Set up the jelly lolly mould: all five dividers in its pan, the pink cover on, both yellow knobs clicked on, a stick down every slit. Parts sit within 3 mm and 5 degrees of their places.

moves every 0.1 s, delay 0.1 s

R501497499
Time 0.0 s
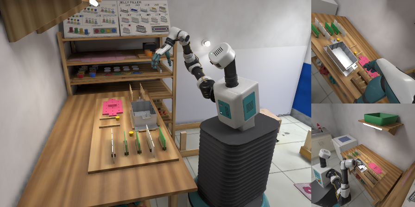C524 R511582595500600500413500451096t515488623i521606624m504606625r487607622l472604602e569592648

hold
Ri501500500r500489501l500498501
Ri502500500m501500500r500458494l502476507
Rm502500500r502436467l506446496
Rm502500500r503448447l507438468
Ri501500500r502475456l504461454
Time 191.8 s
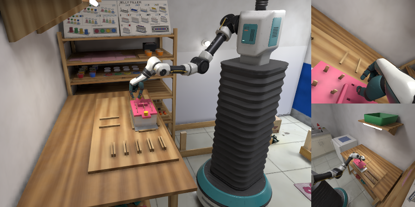C524 R469618554493600497401492489008t515530625i516564626m507543574r490540566l479539559e570580588

R505498561501498498500
R505498561501498498500
R505498561501498498500
R505498562501498498500
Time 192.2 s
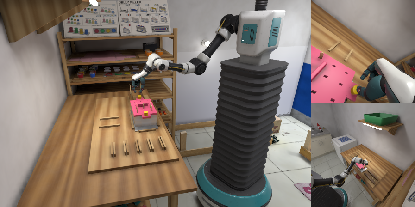C524 R470618575495600497401494486008t515530625i516564626m507543574r490540566l479539559e571587607

R504498561501498498500
R504498562501498498500
R505498560501498498500
R505498558501498498500
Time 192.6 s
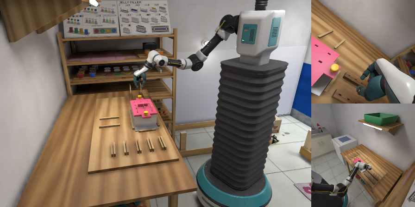C524 R472618602498600499401497483008t515530625i516564626m507543574r490540566l479539559e571586631

R504499550501498498500
R503500541
R503505527500499499500
R502508516
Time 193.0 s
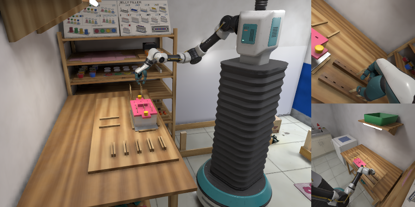C524 R473618619500600500402500481008t515530625i516564626m507543574r490540566l479539559e573578652

R502507506
R501502502
hold
hold
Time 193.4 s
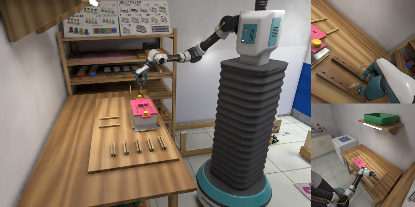C524 R473621624500600500402500480008t515530625i516564626m507543574r490540566l479539559e574577656

hold
hold
hold
R500499499
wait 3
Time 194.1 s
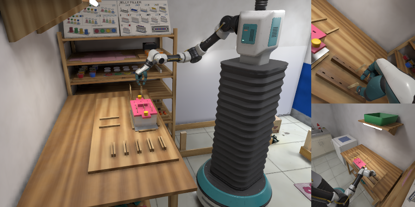C524 R473621624500600500402500480008t515530625i516564626m507543574r490540566l479539559e573577655

R501504499t500506500i500494500
R501511498
R501517498t500506500i500494500
R501516498t501506500i501494500
R501510499t501505500i501494500
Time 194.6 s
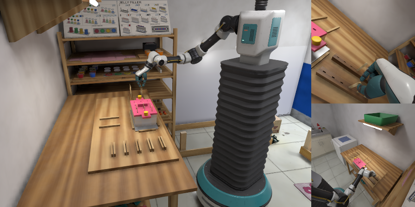C524 R473625623500600500402500480000t515535625i516558626m507543574r490540566l479539559e574579653

R501503499t500505500i501494500
Rt500503499i501495499
Rt500507497i501492497m500500499r500500499l500500499
Rt501511496i501491497m500500497r500500497l500500497
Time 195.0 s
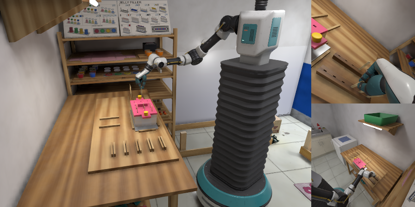C524 R473628623500600500402500480000t515539625i517553626m507543574r490540566l479539559e574580652

R501497500l501500497
R501491500t501511497i501494498m500500497r500500497
R501483499m500500497r500500497l501501497
R502471499m500500497
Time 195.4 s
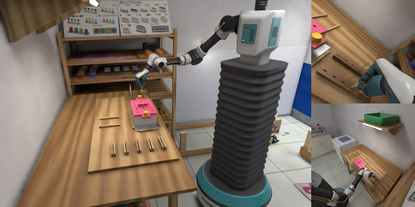C524 R473628623500600500402500480000t515539625i517551625m507543571r490540563l479539557e574579652

R502463497m500500497r500500497
R504460487m500500497r500500497l500500498
R506464474
R509469459t502511496m500500497r500501498l500500498
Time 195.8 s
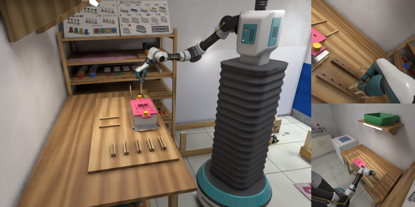C524 R473617623500600500402500480000t515539625i517551625m507543568r491540560l479540554e573575656

R511474451
R512477446
R512478446m500501498r499501499l500501499
R512479446
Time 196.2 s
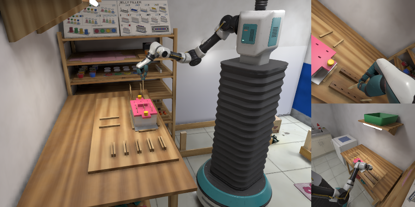C524 R477605605500600500402500481000t515539625i517551625m507543564r491541558l479540552e570581643

R513482446500501501500
R513487444500503502500i501495498r500501499l500501499
R514492444499505502500
R514496443498506503500
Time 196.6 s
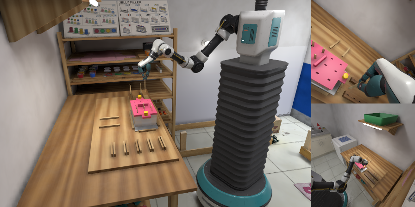C524 R482599583499600499402499482000t515539625i517551625m507544563r490542557l478541551e571587619

R514498444498506503500
R513501450499506503500
R511502457499505503500
R508507472499503502500
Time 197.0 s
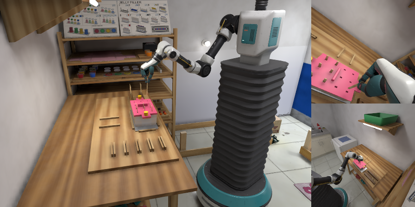C524 R486598562495600497401495490000t515539625i517551625m507544563r490542556l478542551e577589595

R505509485
R502508496
R501503499
hold
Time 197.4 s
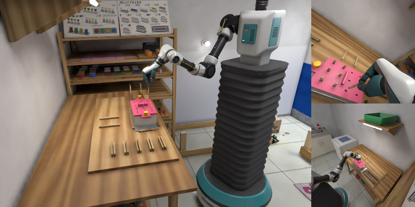C524 R488602554494600497400493493000t515539625i517551625m507544563r490542556l478542551e581589589

hold
hold
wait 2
R502497500
hold
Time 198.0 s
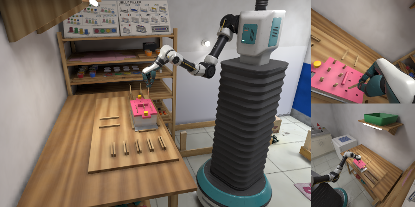C524 R488602554494600497400493493000t515539625i517551625m507544563r490542556l478542551e581589589

R502498500
hold
hold
Rt503511496m500501500r500501500l501500501
Rt502509497i500496499
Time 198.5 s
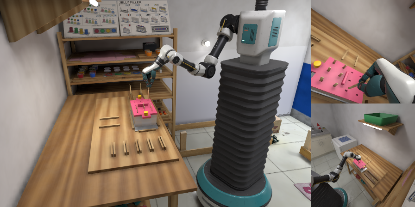C524 R488602554494600497400493493000t515539625i517551625m507545563r490542556l478542551e581589589

hold
hold
Ri501495498l501499501
hold
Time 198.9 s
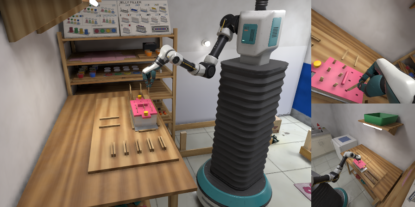C524 R488602554494600497400493493000t516539624i516552626m507545563r490543556l479542551e581589589

hold
hold
hold
R503500500500497505500
R504501500500494508500
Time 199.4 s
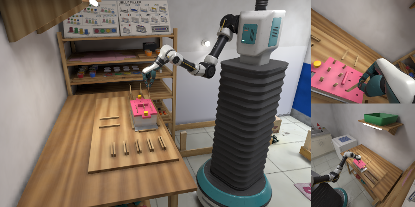C524 R488602554494600497400493493000t516540624i517553626m507545563r490543557l479541552e581589589

R504504499500495507500
R502504499
R501506499
R501507500
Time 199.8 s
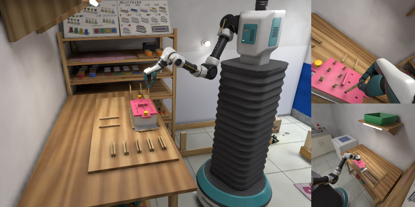C524 R489603554486599496402486487000t516540624i517553626m507545563r490543557l479541552e585592591

R501508500
R502509500
R502513500
R502519499
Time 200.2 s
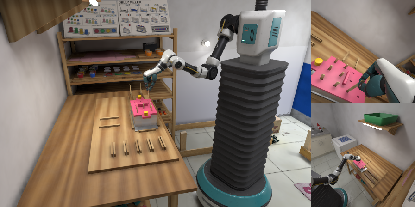C524 R488606554486599496402486487000t516540624i517553626m507545563r490543557l479541552e586592591

R501528499
R501532499
R501532500
R501526501
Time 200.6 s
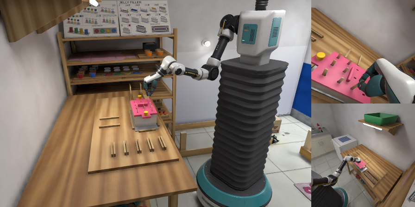C524 R488617554486599496402486487000t516540624i517553626m507545563r490543557l479541552e588594593

R501517500
R501510500
hold
R502501500
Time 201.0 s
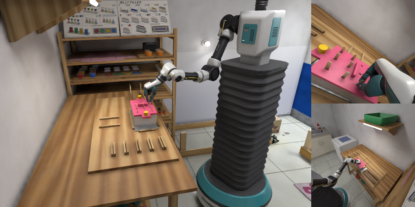C524 R488626554486599496402486487000t516540624i517553626m507545563r490543557l479541552e590595594

hold
hold
hold
Rt501504499i501497499
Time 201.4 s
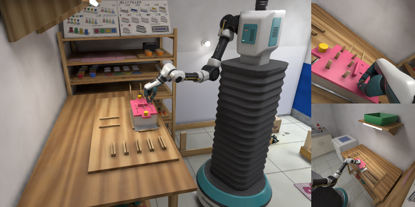C524 R488626554486599496402486488000t516540624i517553626m507545563r490543557l479541552e590595594

Rt500501500i500499500
Rt500498500i500502500
Rt500495500i499504500
Rt500490500i498513500m500499503r500499502l500499502
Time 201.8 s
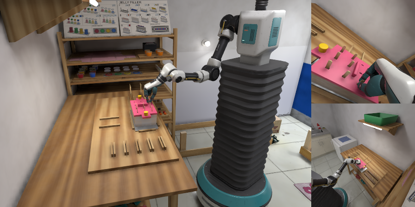C524 R488626554486599496402486488000t515540624i516554626m507545563r490543557l479541552e590595594

Rt500490500i499510499m500497504r500498504l500499504
Rt499495500i499506499m500499504r500499503l500499503
Rt500499500i500500499m500499506r500497504
R501497500i500499500m500500506r500498504l500500502
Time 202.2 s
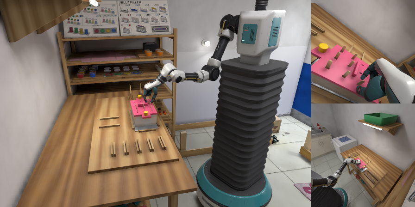C524 R488626554486599496402486487009t515530624i515564625m507543566r490541560l479540555e590595594

Rm499501504
R500497499m499500502
R498496499m500500502r500500502l500500502
R496494499m500500502
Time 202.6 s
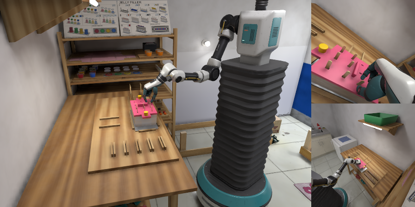C524 R488626554486599496402486487008t515531624i515564625m506544572r490539564l479540557e590595594

R495493499m500500502l500500502
R496490499r500501501
R499485500
R498481506500499500500
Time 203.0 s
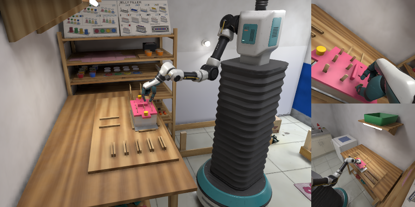C524 R486624553486599496402486487007t515531624i515563625m506543574r490539565l478540559e588594594

R494481515
R487485528500499499500
R481492541501499497500
R476496550501499497500
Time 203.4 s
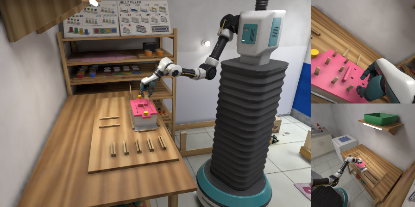C524 R483618559486599496402486487007t515531624i516563625m506543574r490540566l478540559e584593598

R474498553501498497500
R475498554501498497500
R475497555501498497500
R475497554501499497500
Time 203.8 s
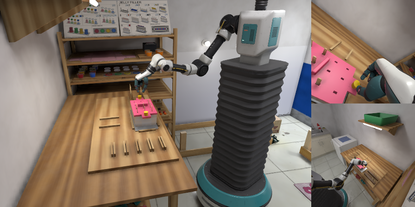C524 R473618579491600497402491484007t515531624i516563625m506543574r490540566l478540559e574590614

R474497554501499497500
R474498554502499497500
R475498553502498497500
R477498549501499497500
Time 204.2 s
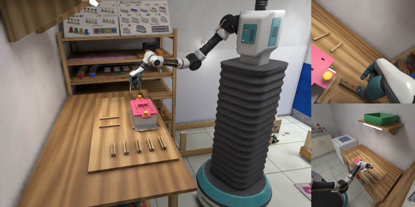C524 R463618600496600498402496482007t515531624i516563625m506543574r490540566l478540559e566582627

R481498541501499498500
R487502530501499498500
R493507518
R497508509
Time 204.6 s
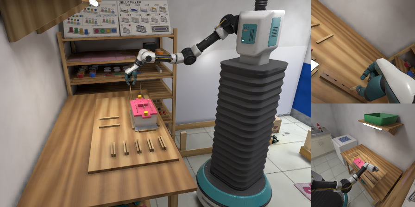C524 R455618617500600500402500480007t515531624i516563625m506543574r490540566l478540559e559574632

hold
hold
hold
R502498500
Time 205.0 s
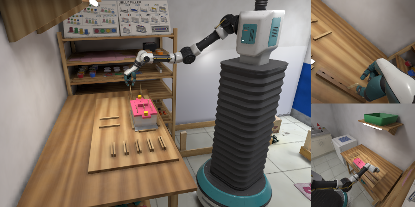C524 R454621620500600500402500480007t515531624i516563625m506543574r490540566l478540559e557572631

R502499500t500505500i500496500
R502505500
R502511499i500495500
R502515498t500504500i501495500
R502515498t500504500i501495500
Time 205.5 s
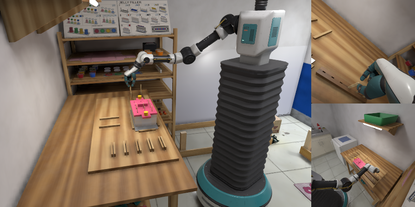C524 R454623620500600500402500480001t515535624i516560625m506543574r490540566l478540559e558573630

R502509499t500504500i501495500
R502502500500501501500t499504500i500495500
Rt499504500i500495500
R502498500t500501499i500498499
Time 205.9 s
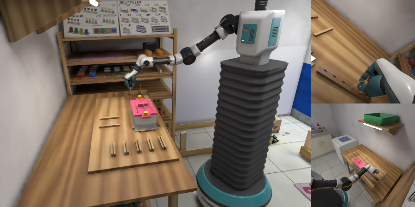C524 R454628619500600500402500480000t516539624i517555626m506543574r490540566l478540559e558573628

Rt501505498i501494497m500500499r500500499l500500499
R502497499t502509496i502492496m500500497r500500497l501500497
R502491499i501495497
R502482500i501496498m500500497r500500497
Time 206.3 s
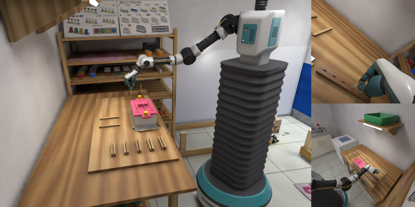C524 R454628619500600500402500481000t515538625i517551625m506543574r490540565l478540559e558573628

R502470500i500497498m500500497r500500497l500500498
R503462498t501509497i501497498m500500497l500500498
R506461487i501497498m500500497r500500497l500500498
R510463475i501497498m500500497r499500497l500501498
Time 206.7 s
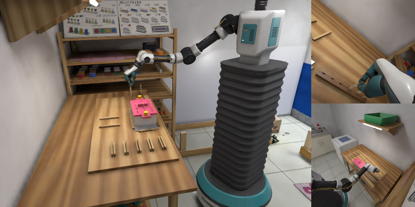C524 R454619619499600500402499481000t515538624i517550625m506543569r491540561l479540555e558573632

R515470461
R518473452t501510497i500497498m500500497r500501498l500501498
R520477447
R520477448
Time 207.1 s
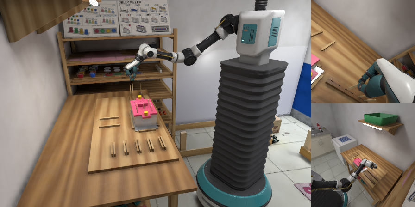C524 R458607606499600500402499481000t515538624i517550625m506543566r490540558l478541553e559575628

R520479448m500501498r500501499l500501499
R520481447
R520486446499502501500
R521492446498505502500t502510497i501497498m500501499r499501499l500500499
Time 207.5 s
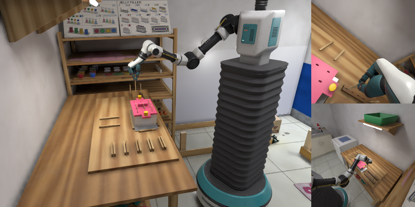C524 R466599585499600500402499481000t515538624i517550625m506544563r490541557l478542552e561579614

R522496445498506503500
R522498446498506503500
R519500451498506503500
R516503459498505502500
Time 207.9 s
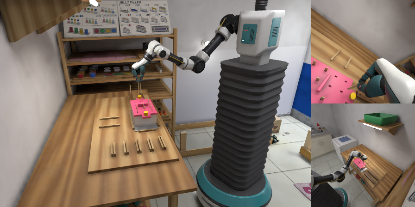C524 R473598564496600498401496488000t515538624i517550625m506545562r490542556l478542551e568582597

R511507473499503501500
R507509486
R503507495
R502503499
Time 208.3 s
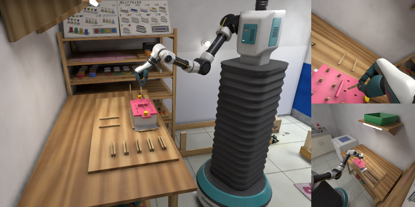C524 R478601552494600496400494493000t515538624i517550625m506545562r490542556l478542551e573583587

hold
hold
hold
Rt502510497i500497498r500501499l501500501
Ri500497498
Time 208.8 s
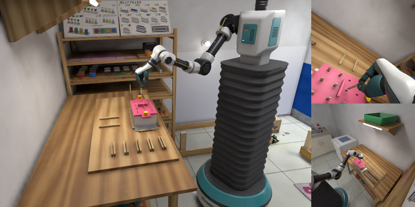C524 R478602552494600496400494493000t515538624i517550625m506545562r490542556l478542551e573583587

Ri500497498
hold
hold
Ri501497498
hold
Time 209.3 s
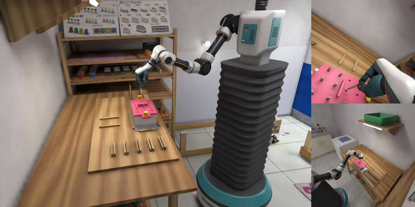C524 R478602552494600496400494493000t515538624i517550625m506545562r490543556l478542551e573583587

hold
hold
R501500499501501498500
R500503498501501497500
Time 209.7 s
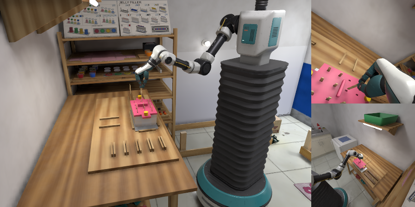C524 R478602552494600496400494493000t515538624i517550625m506545562r490543556l478542551e573583587

R500506498501500497500
R500508499
R501509500
R501510500
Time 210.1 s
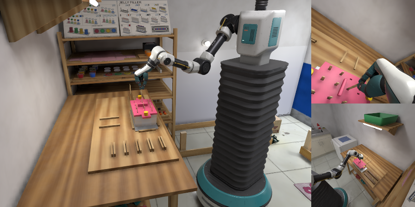C524 R477605552498600497400498493000t515538624i517550625m506545562r490543556l478542551e572582586

R502515500
R502520500
R502528500
R501532500
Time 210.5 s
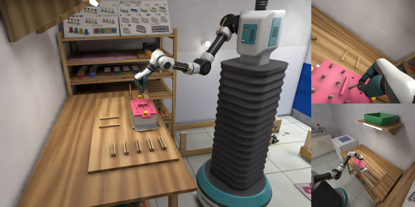C524 R477610552498600497400498493000t515538624i517550625m506545562r490543556l478542551e574583587

R501531499
R501525499
R501517500
R501510500
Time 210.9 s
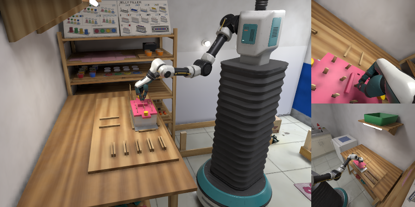C524 R477623551498600498400498493000t515538624i517550625m506545562r490543556l478542551e575585588

R501504500
hold
hold
Rt502508498i501495499l500499501
Rt500503499i500498499l500500501
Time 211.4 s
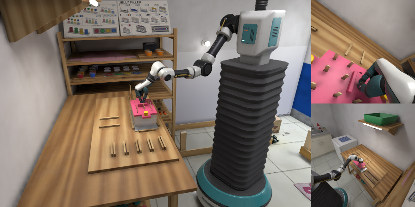C524 R477626552498600497400497493000t515538624i517550625m506545562r490543556l478542551e575585588

Rt500499500i500501500l500501500
Rt500496500i499502501l500501500
Rt500494500i499504501
Rt500488500i498517501m500499505r500498504l501498502
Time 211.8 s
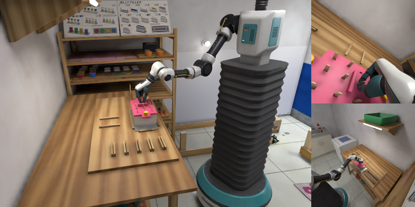C524 R477626552498600497400497493000t515537625i517553626m506545562r490543556l478542552e575585588

Rt500493500i498514501m500498507r500499504l501497505
Rt500498500m500499508r500498507l501498505
Ri500500499r500500504
Ri500497498m500500505l500500503
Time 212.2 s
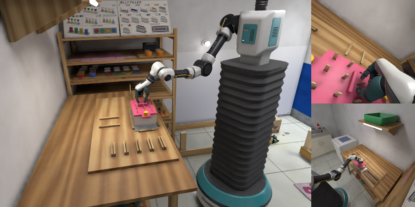C524 R477626552498600497400497493012t515528625i515567627m506543569r490541560l478539556e575585588

Rm500500502r500500502
Rm500500502r500500502
Rm500500501r500500502l501500501
Rr500500502
R501497500m500500501
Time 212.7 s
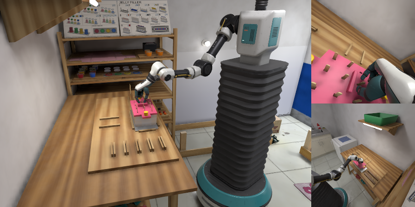C524 R477626552498600497400497493008t515530625i515564625m506543573r490541564l478539559e575585588

R500496500r500499501
R499494500
R498494500
R497492499
R498488499
